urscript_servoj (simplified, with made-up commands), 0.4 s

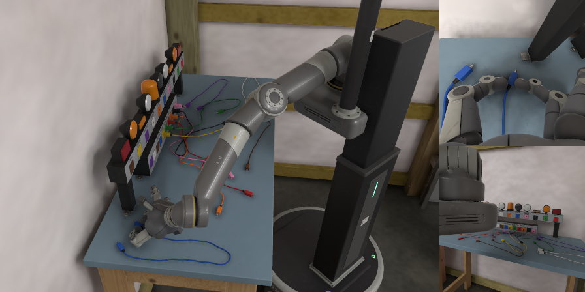R joints -84 93 44 35 99 -86 35, 171 812 862, 72 29 -63, 48 -86 15, 13, tips 0 -20 158, 30 125 156, 0 16 160, -30 125 157. Torso joints 860. Base. Camera -620 1119 1778, 63 -50 -60, -62 -78 0
servoj([-1.4668, 1.6255, 0.7684, 0.6187, 1.7363, -1.5052, 0.6138])
rq_move(234)
set_thumb([0.000, -0.020, 0.158])
set_index([0.030, 0.125, 0.156])
set_middle([0.000, 0.016, 0.160])
set_ring([-0.030, 0.125, 0.157])
set_torso([0.860])
set_base([0.000, 0.000, 0.0000])

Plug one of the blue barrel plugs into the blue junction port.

rq_move(255)
set_thumb([0.000, -0.010, 0.153])
set_index([0.030, 0.118, 0.162])
set_middle([0.000, 0.000, 0.151])
set_ring([-0.030, 0.118, 0.163])
set_base([0.000, 0.000, -0.0001])
